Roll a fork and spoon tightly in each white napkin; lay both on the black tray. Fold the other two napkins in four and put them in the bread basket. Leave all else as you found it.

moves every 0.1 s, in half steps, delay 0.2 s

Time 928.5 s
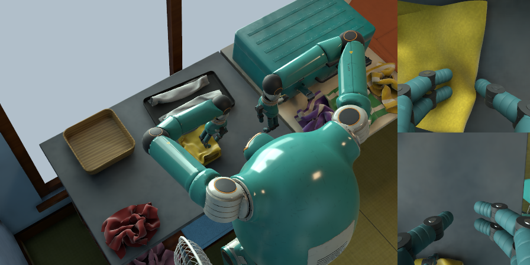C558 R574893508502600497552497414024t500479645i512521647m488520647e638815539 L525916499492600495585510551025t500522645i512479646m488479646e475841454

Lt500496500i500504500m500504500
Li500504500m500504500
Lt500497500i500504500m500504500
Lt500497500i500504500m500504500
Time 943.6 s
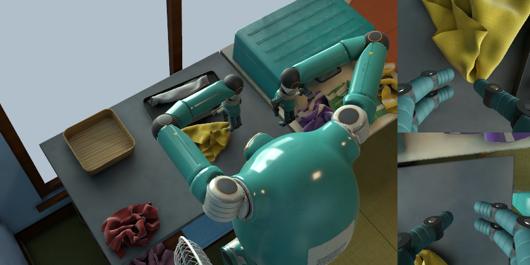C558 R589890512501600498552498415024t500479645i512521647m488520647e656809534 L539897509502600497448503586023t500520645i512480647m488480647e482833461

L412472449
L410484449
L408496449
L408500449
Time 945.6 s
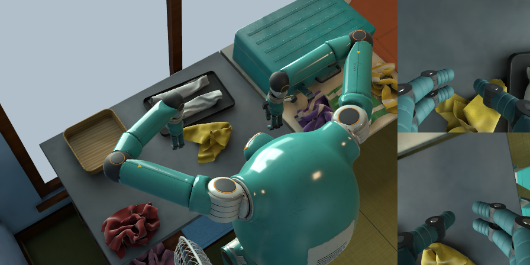C558 R578889507501600497527497404020t500481645i512518646m488518646e643813538 L489890485501600497469503595023t500520645i512480647m488480647e450824422

R444500476500540500500 L491502513500532502500
R444500476500540500500 L493504513500532502500
R442502475500538500500 L493504513500534500500
R438502475500538502500 L495504516500534500500
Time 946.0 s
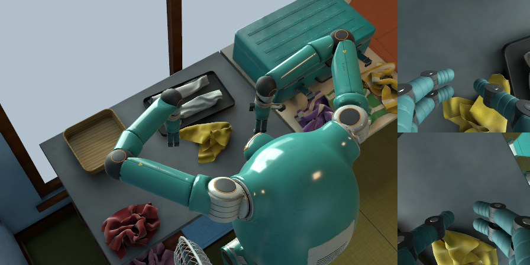C558 R566889502501600497499497400022t500480646i512519647m488519647e628815540 L487891488500600497493503600023t500520645i512480647m488480647e451824424

R438504475500538502500 L497506516500534500500
R438506475500538500500 L497508518500534500500
R438508477500540500500 L499508518500534500500
R438508477500540502500 L501508516500532500500
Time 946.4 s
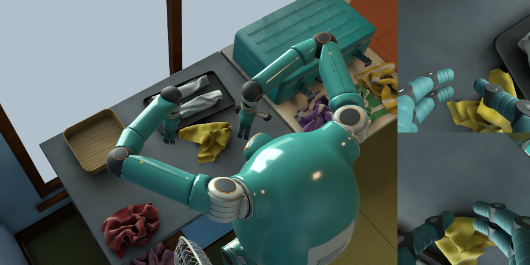C558 R552890497499600497470497405022t500480646i512519647m488519647e613818539 L486892491499600497518503598023t500520645i512480647m488480647e452825427

R442508477500538502500 L501508516500532500500
R443510480500538500500 L501508516500534500500
R449510482500538500500e451506480 L503508514500534500500
R453512484500538502500 L503508514500530500500
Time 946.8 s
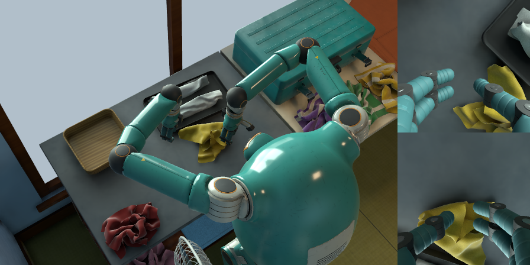C558 R539892492499600497444497417022t500480646i512519647m488519647e600821535 L486893495499600497542503591023t500520645i512480647m488480647e454826430

R455514484500538502500 L505508514500530500500
R459516487500538500500 L507512515500530500500
R461518487500538500500 L509512515502530502500
R461520489500538502500 L509512513500528502500
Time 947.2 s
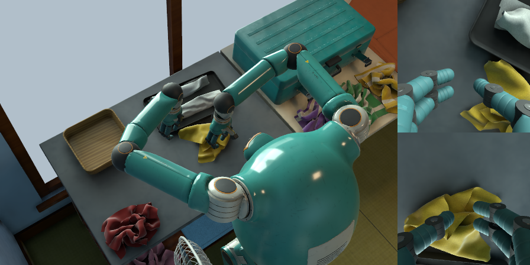C558 R529894489498600498423497436022t500480646i512519647m488519647e590824531 L486895498498600497562503578023t500520645i512480647m488480647e455827433

R463522489500538502500 L511512513500528500500
R467522491500536500500 L509512513500528500500
R474520494500530500500 L509510511500524500500
R484514497500522500500 L508506507500516500500
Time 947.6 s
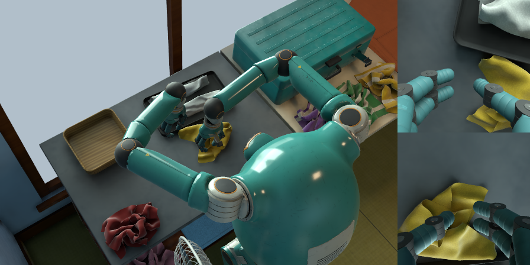C558 R520899486497600499408497461022t500480646i512519647m488519647e583828526 L488898501497600498578503563023t500520645i512480647m488480647e457828436

R492508497500512502500 L504504504500508500500
hold
L500500500
hold
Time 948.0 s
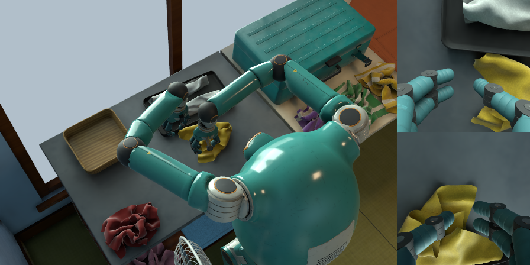C558 R516902485497600499403497477022t500480646i512519647m488519647e580830524 L490899503497600499585503552023t500520645i512480647m488480647e458829438

L500502500
R504498498 L502512500498500506500
R508496497500502498500 L504524502493500512500
R512496495500504498500 L506534504489500517500
R514494495500506500500 L504542504488500519500
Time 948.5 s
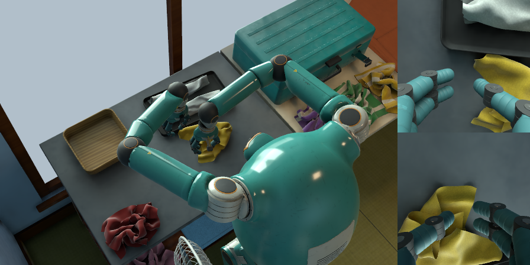C558 R516902485497600499403497477022t500480646i512519647m488519647e580830524 L490901503495600498585505552023t500520645i512480647m488480647e459829438

R517494493500506500500 L504546502491500515500
R517494493500506500500 L504544500
R515496491500504500500 L502536500
R511498493500504500500 L500526500
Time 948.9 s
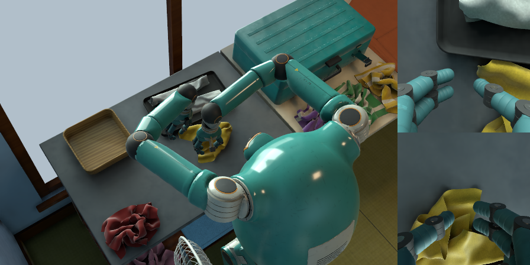C558 R519901484497600499402497481022t500480646i512519647m488519647e581830525 L491909503484598490584519551023t500520645i512480647m488480647e465833446

L500514502500500502500
hold
L502500500500500500500
L500498500
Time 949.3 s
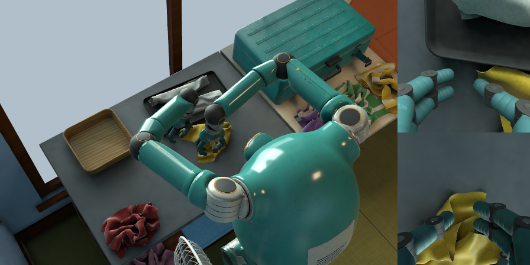C558 R522900482497600499401497484022t500480646i512519647m488519647e582830526 L491915503482598489584521551023t500520645i512480647m488480647e466836447

hold
L498500494
L499502486
L500502478
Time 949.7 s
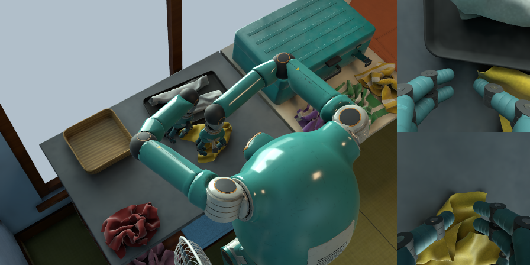C558 R522900483497600499401497484022t500480646i512519647m488519647e582830526 L491915503482598489584521551023t500520645i512480647m488480647e466836447

L500502472
L498502470
L500502470
L500502472
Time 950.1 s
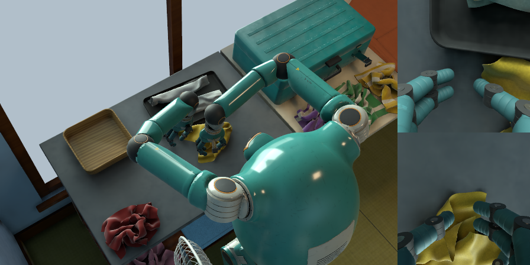C558 R522900483497600499401497484022t500480646i512519647m488519647e582830526 L491915499482598490584521551023t500520645i512480647m488480647e464836444

L500502472
L498500472
L498500474
L498500478
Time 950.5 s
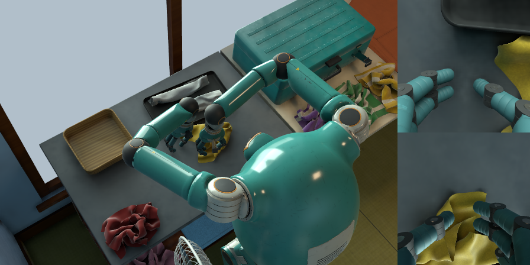C558 R522900483497600499401497484022t500480646i512519647m488519647e582830526 L491915493482598490584520551023t500520645i512480647m488480647e461835440

L501500484
L501500492
hold
hold
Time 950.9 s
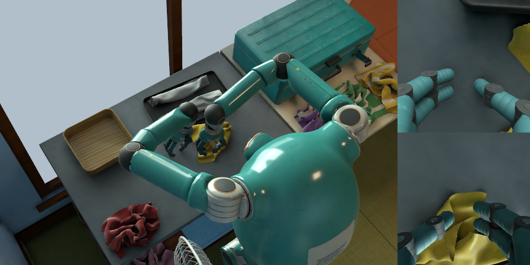C558 R522900483497600499401497484022t500480646i512519647m488519647e582830526 L491915488482598490584520551023t500520645i512480647m488480647e459835436

hold
L500480502
L502462504500500498500
L503458510505500492500
L505466514509500485500
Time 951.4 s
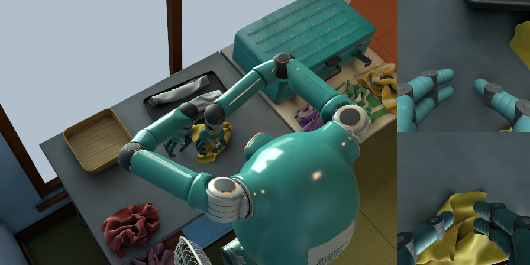C558 R522900483497600499401497484022t500480646i512519647m488519647e582830526 L491914488483598489584521551023t500520645i512480647m488480647e458834436

R500500500 L510470521512500481500
L516476523512500479500
L513488517507500487500
hold
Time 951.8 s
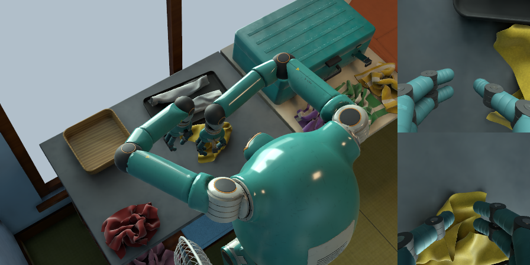C558 R522900483497600499401497484022t500480646i512519647m488519647e582830526 L492906491492600495585510552023t500520645i512480647m488480647e456831433

L502500502
hold
L500500502
L499504514498500506500
L496508528493500513500
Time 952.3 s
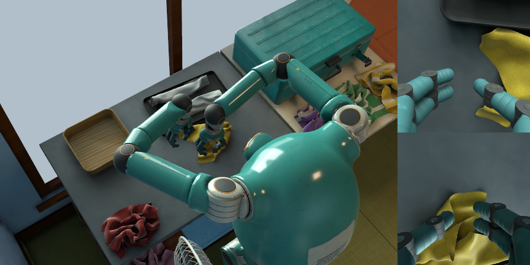C558 R522900483497600499401497484022t500480646i512519647m488519647e582830526 L494904493498600498585503552023t500520645i512480647m488480647e456831433

L495514540490500519500
L495522542488500521500
L497530536491500515500
L496536526495500508500
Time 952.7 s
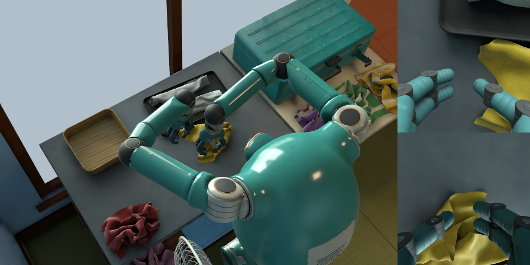C558 R522900483497600499401497484022t500480646i512519647m488519647e582830526 L493906498490599494585512552023t500520645i512480647m488480647e460831440

L497536514
L500530504
L500516500
hold
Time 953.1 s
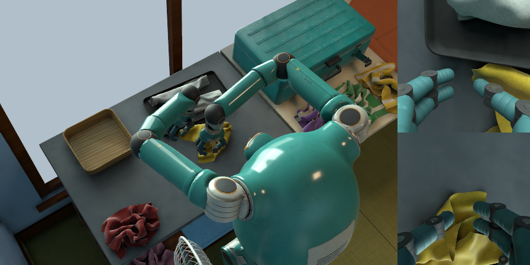C558 R522900483497600499401497484022t500480646i512519647m488519647e582830526 L492913504483598489584521551023t500520645i512480647m488480647e467835448

hold
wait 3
L500502502
hold
hold
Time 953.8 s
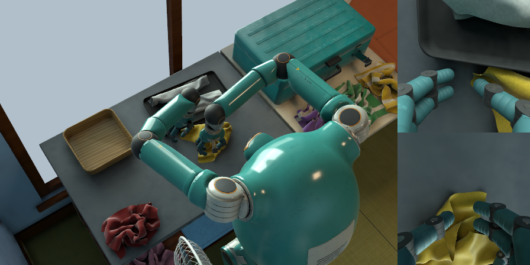C558 R522900483497600499401497484022t500480646i512519647m488519647e582830526 L492915504483598489584520551023t500520645i512480647m488480647e467836448

L500502500
L500502498500500502500
Lt500501501
L500502494
L501502490
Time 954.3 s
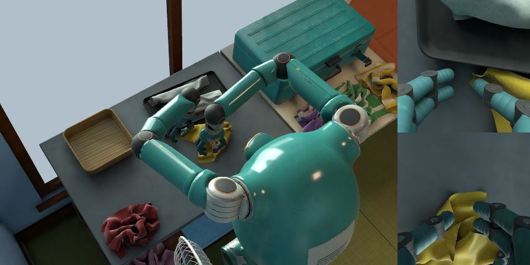C558 R522900483497600499401497484022t500480646i512519647m488519647e582830526 L492915504482598490584521551022t500520645i512480647m488480647e468836448

L499502486
L500502480500500500500
L500502476
L500502472
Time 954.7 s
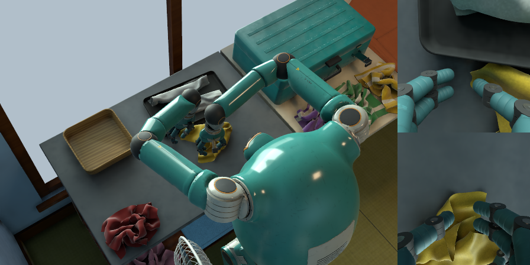C558 R522900483497600499401497484022t500480646i512519647m488519647e582830526 L492915503482598490584521551022t500519646i512480647m488480647e467836447

L498500470t500502500
L500500468
L501500466
L501500462
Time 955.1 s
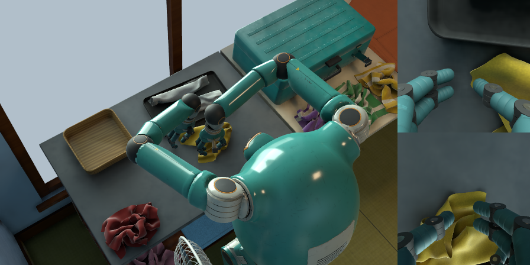C558 R522900483497600499401497484022t500480646i512519647m488519647e582830526 L492915497482598490584521551022t500520646i512480647m488480647e464836443

L499500464
L500500478
L501500492
Lt500499500
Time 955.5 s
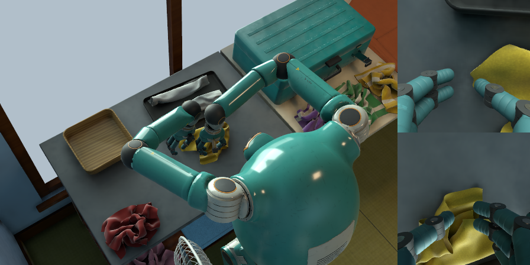C558 R522900483497600499401497484022t500480646i512519647m488519647e582830526 L493915489482598490584521551024t500521646i512480647m488480647e460835438

hold
L500496500
L500482502
L500464506500500498500
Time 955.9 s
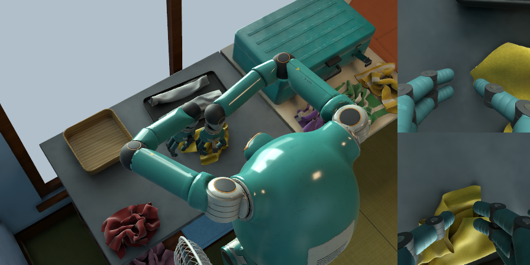C558 R522900483497600499401497484022t500480646i512519647m488519647e582830526 L493915488482598490584521551023t500521646i512480647m488480647e460835438

L499460508503500490500
L501466510507500483500
L505474516512500481500
L507478519514500481500
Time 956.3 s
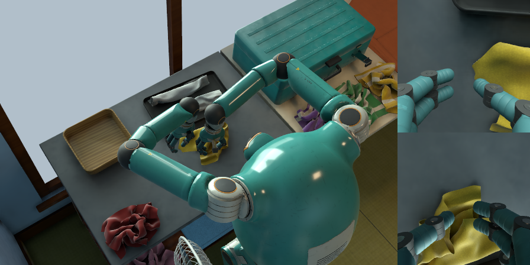C558 R522900483497600499401497484022t500480646i512519647m488519647e582830526 L493908490486599491584516551023t500520646i512480647m488480647e458832437

L505486512509500487500
hold
L500500502
hold
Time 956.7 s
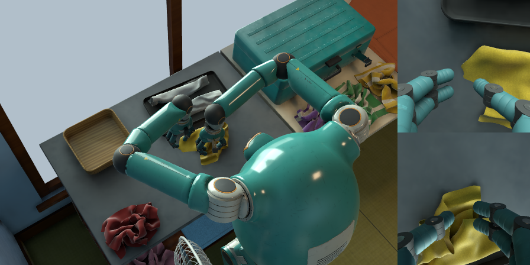C558 R522900483497600499401497484022t500480646i512519647m488519647e582830526 L494904493498600499586503552023t500520646i512480647m488480647e455831432

hold
R502500500 L502502500500492500500
L504502500500480500500
R504500498 L504502502500472500500
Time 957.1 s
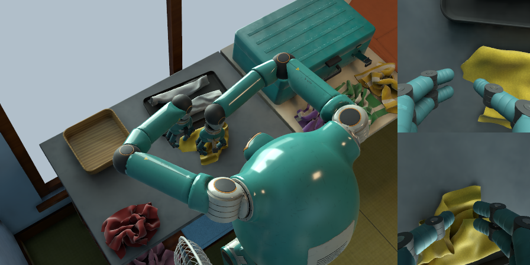C558 R522900483497600499401497484022t500480646i512519647m488519647e582830526 L494904493498600499585503552023t500520646i512480647m488480647e455831432

R506500498500502500500 L504502502500466500500
R506500498 L506502502500462500500
R506500498 L506502502500462500500
R504500498500502500500 L504504502500464500500
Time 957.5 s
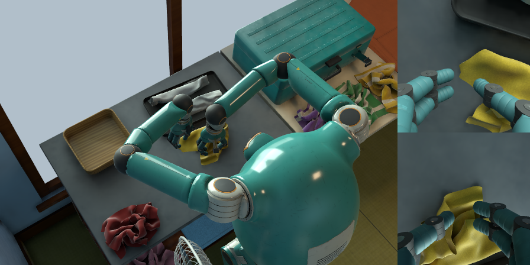C558 R523900482497600499401497484022t500480646i512519647m488519647e583830526 L495905493498600498571503570023t500520646i512480647m488480647e456832433

R504500498 L504504500500464500500
R506500498 L506504500500462500500
R506500500500502498500 L506504500500462500500
R504500498 L506506502500462500500
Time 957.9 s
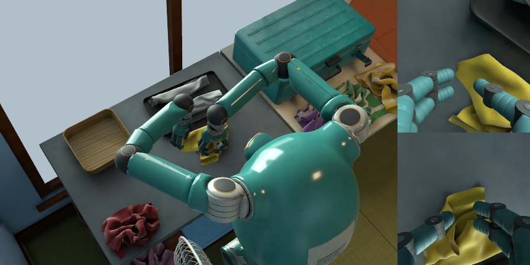C558 R524900482497600499401497485022t500480646i512519647m488519647e583830526 L496905494499600497550503587023t500520646i512480647m488480647e457833433

R504500498500502500500 L506508500500464500500
R506500498 L508510501500464500500
R506500498500502500500 L508512499500462500500
R504500498500504500500 L508514499500462500500
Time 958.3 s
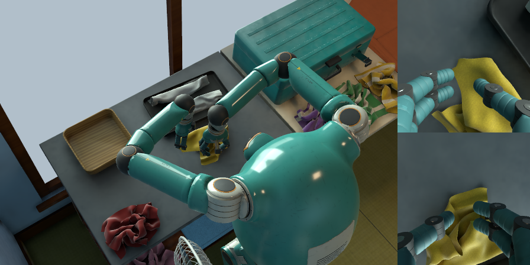C558 R525900482497600500401497487022t500480646i512519647m488519647e584830527 L497907494499600497524503597023t500520646i512480647m488480647e457835434

L506516498500464500500
R502500500500502500500 L506522500500472500500
L504526500500480500500
L502528500500488500500
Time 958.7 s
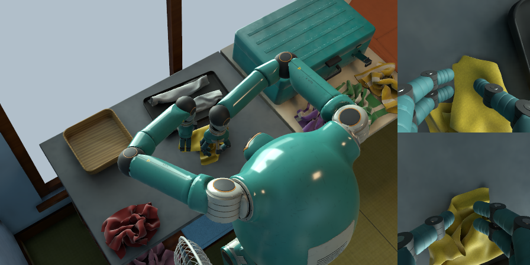C558 R526900482497600500401497489022t500480646i512519647m488519647e584830527 L499910494500600496497504600023t500520646i512480647m488480647e458838434

L502526498
L500516498
hold
hold
